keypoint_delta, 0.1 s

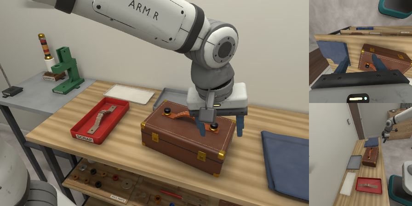R 150 306 340, 29 95 12, -93 25 28, 70. Camera 1355, -1 56 83, 100 1 0

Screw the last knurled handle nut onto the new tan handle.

R500501495500500500500501499
